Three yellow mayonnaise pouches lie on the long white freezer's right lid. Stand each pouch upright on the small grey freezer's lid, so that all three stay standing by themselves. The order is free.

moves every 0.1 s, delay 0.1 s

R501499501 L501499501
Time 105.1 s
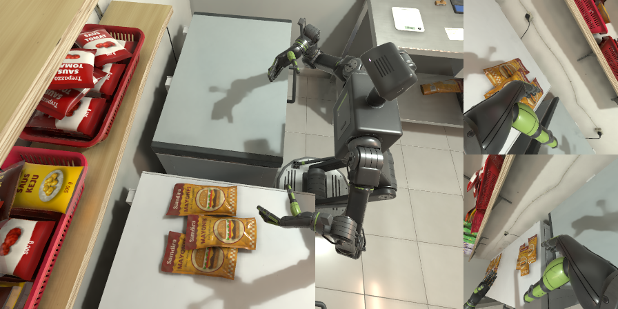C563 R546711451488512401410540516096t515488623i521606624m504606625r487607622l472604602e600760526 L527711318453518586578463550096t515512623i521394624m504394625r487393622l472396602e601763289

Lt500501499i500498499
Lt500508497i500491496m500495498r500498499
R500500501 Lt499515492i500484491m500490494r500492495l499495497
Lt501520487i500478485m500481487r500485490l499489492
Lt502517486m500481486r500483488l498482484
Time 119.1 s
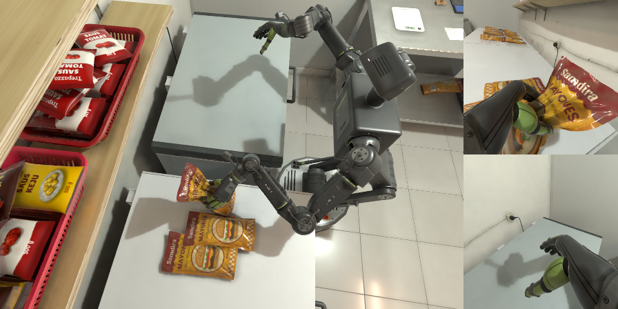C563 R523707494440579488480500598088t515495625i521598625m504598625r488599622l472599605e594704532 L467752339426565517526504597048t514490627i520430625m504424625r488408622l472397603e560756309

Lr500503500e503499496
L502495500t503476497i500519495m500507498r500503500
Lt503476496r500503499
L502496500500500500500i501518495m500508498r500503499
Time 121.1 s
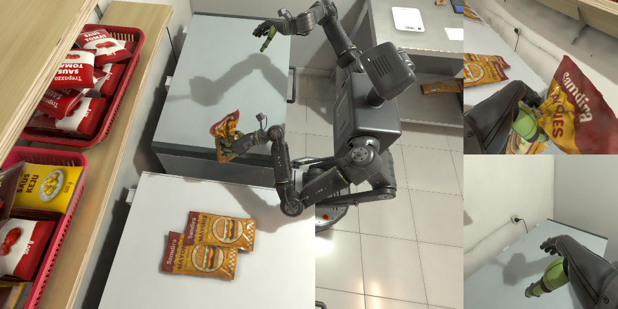C563 R522703493437576485476500597088t515495625i521598625m504598625r488599622l472599605e599697532 L485743398430542558562496578045t508498623i521439628m504436628r488423622l472397603e553765330

R501496498500499501500e503496500 L513495547504510504500t508470498i499520493l500501501
R501496498e502497500 L513496547504510503500r500503499l500501500
R501495498499499501500 L513495547505509503500t508475498i500517494l500498499
R501495498 L513496547505509504500t508481499i500514495m500507497l500501501e499504527
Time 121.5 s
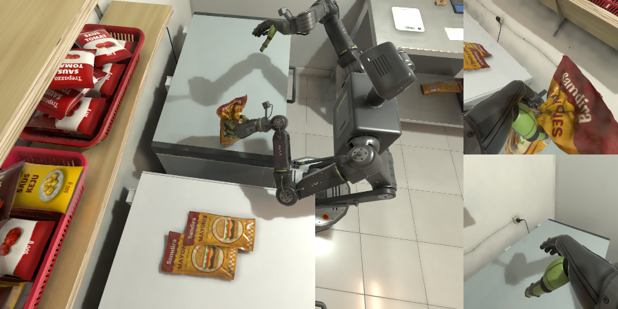C563 R522702492437576484475500597088t515495625i521598625m504598625r488599622l472599605e600695532 L490742420437535569573496568037t508492624i520442627m504438627r488424622l472399604e551767342

R501496498500499501500 L513498547505510504500t508485500i500512497m500506498l500501501e499503525
R501495497 L512497547505510504500t507487500i499511497m500505498r500500501l500501500e500502525
R501495497500499501500 L511497547505510504500t508488501i500511497m500505498e501501527
R501495497500499502500 L511497547505509504500l500501501e501500527
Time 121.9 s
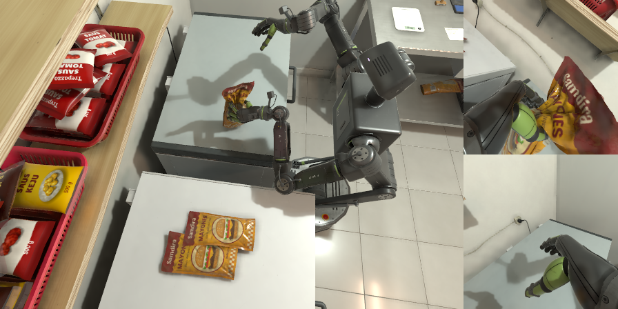C563 R521701492436575482473500596088t515495625i521598625m504598625r488599622l472599605e600695532 L496741442446527580582496557041t507495623i521440628m504438627r488425621l472401605e551769354

R501496497 L511499547505509503500t508483500i500513496r500501500l500502501e502500527
R501495497500499501500 L511499548505510503500t508477500i499515495m500507497r500502499e503499527
R501495497 L510499547505510504500t509470498i498518493m500509496r500503499l499500500e502497527
R501496497500499501500 L507499542505508504500t509470498i498519493m500509496e497489522
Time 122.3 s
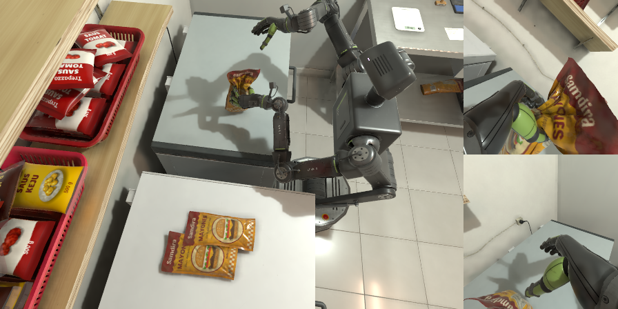C563 R521699491435574481472500596088t515495625i521598625m504598625r488599622l472599605e600694532 L500742464457518588590498544043t507497623i522441628m504438627r488426622l473403606e552769367

R501496497500499501500 L506499537504507503500i499517494l500499500e491481517
R501495497500499501500 L504499529503506502500t508477499i500514495m500507497l500498499e490480513
R501495497500499501500 L502500522503505501500t508483500i500513496m500506498e492483510
R502496497500499501500 L500499515502503501500t508486500i500511496m500505498l500501500e494486508
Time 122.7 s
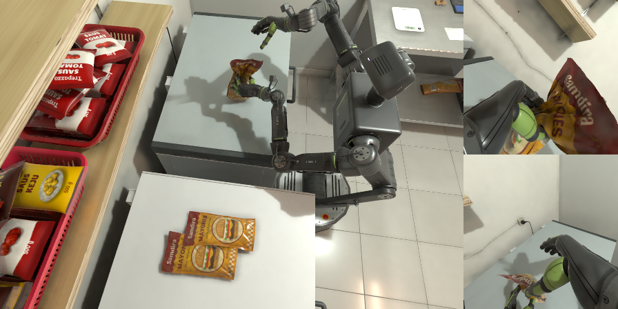C563 R521698491434573480471500596088t515495625i521598625m504598625r488599622l472599605e600694532 L503743482466512593594500534036t507492623i521443627m504440626r488427621l472402606e549763375

R502496497 L499498509501502501500t508487500i500510497m500504498r500500501e496489506
Lt508487500l500501501e498494503
L501496499t508483500i499512496m500505498l500502501
Lt508480500i499515496m501507498r500502499
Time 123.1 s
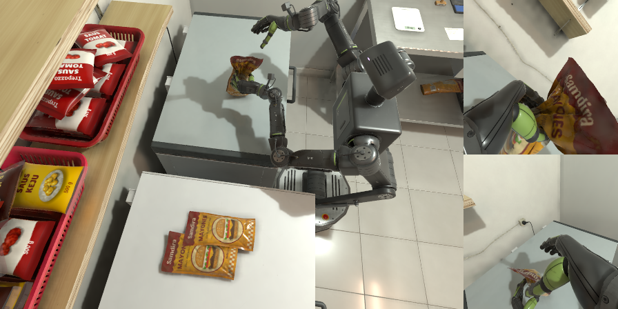C563 R521697490434572479470500595088t515495625i521598625m504598625r488599622l472599605e600694532 L503744488470510595595501530042t507496623i522440628m504438627r488427622l473406607e548759377

L501496498501500500500t508479500l499500500
Li499515495l499500500
Lt508481500l500501500
Lt508482500i499511496m500506497
